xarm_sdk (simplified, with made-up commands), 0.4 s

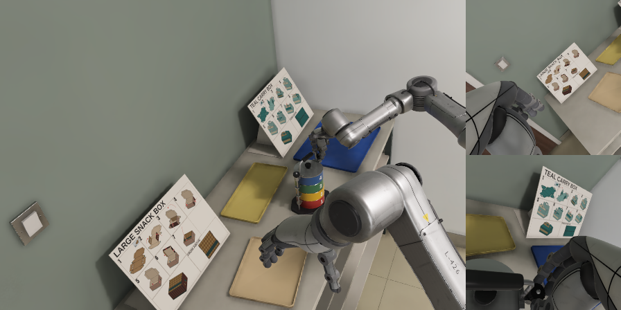R 589 -537 999, 0 0 -100, 38 -93 0, 15, tips 16 35 133, 27 70 136, 6 64 133, -11 46 60. L 603 349 1393, 0 -1 -100, -87 50 0, 104, tips 9 10 133, 25 -112 135, 6 -113 135, -11 -113 131. Base. Camera 558 852 1995, 22 -80 -56, -98 -16 -15
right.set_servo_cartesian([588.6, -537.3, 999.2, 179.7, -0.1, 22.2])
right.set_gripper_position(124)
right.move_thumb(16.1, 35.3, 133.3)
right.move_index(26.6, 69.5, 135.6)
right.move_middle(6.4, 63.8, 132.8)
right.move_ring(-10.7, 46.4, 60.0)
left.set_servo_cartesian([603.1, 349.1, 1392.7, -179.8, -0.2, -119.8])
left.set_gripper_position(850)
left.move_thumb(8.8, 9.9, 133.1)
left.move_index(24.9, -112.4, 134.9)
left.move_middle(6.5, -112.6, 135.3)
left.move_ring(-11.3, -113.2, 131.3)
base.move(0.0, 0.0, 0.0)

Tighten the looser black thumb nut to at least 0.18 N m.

right.set_servo_cartesian([589.9, -537.7, 999.1, 180.0, -0.1, 39.0])
right.set_gripper_position(137)
right.move_thumb(16.1, 34.3, 133.2)
right.move_index(27.5, 69.5, 135.6)
right.move_middle(6.4, 64.8, 132.8)
right.move_ring(-10.7, 45.9, 60.3)
left.set_servo_cartesian([603.2, 349.2, 1392.6, -179.9, -0.3, -119.8])
